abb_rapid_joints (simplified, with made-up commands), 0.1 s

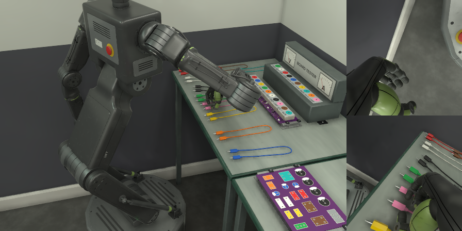R joints 40 61 -68 108 96 -51 -36, 328 -173 813, -27 9 -96, 32 95 0, 12, tips 17 28 107, 17 66 108, 7 44 75, -10 40 66, -21 39 60. L joints -32 11 -1 42 10 -28 37, -161 304 439, -69 -32 -65, -40 -58 71, 36, tips 15 -21 124, 21 -72 126, 4 -73 125, -12 -73 122, -27 -75 109. Torso joints 449. Base. Camera -649 -1121 1668, 52 65 -55, 77 -63 -1
T_ROB_R: MoveAbsJ [39.7,60.5,-68.4,108.2,95.9,-51.0,-35.9], v10, fine, tool0;
T_ROB_R: g_MoveTo 11.9;
T_ROB_R: Set_thumb [17.2,28.1,106.6];
T_ROB_R: Set_index [17.3,66.3,107.8];
T_ROB_R: Set_middle [6.5,43.6,74.6];
T_ROB_R: Set_ring [-9.7,40.2,65.8];
T_ROB_R: Set_little [-21.3,39.5,59.9];
T_ROB_L: MoveAbsJ [-32.5,10.8,-1.5,42.4,9.6,-28.2,37.1], v10, fine, tool0;
T_ROB_L: g_MoveTo 36.1;
T_ROB_L: Set_thumb [15.3,-21.3,124.5];
T_ROB_L: Set_index [21.0,-72.3,125.6];
T_ROB_L: Set_middle [4.1,-72.5,125.2];
T_ROB_L: Set_ring [-12.4,-73.0,121.7];
T_ROB_L: Set_little [-27.2,-75.4,109.2];
Set_torso [448.7];
Set_base [0.0,0.0,0.0];

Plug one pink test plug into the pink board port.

T_ROB_R: MoveAbsJ [39.0,60.4,-68.6,108.0,95.6,-50.4,-36.4], v40, fine, tool0;
T_ROB_R: g_MoveTo 12.0;
T_ROB_R: Set_thumb [17.1,27.9,106.7];
T_ROB_R: Set_index [17.0,66.4,107.8];
T_ROB_R: Set_middle [6.0,43.7,74.3];
T_ROB_R: Set_ring [-9.7,40.5,66.2];
T_ROB_R: Set_little [-21.1,39.5,60.1];
T_ROB_L: g_MoveTo 36.6;
T_ROB_L: Set_thumb [15.4,-21.1,124.5];
T_ROB_L: Set_index [21.0,-72.4,125.7];
T_ROB_L: Set_middle [4.1,-73.2,125.2];
T_ROB_L: Set_ring [-12.5,-72.9,121.7];
T_ROB_L: Set_little [-27.2,-76.0,109.5];
Set_base [0.1,0.0,0.0];
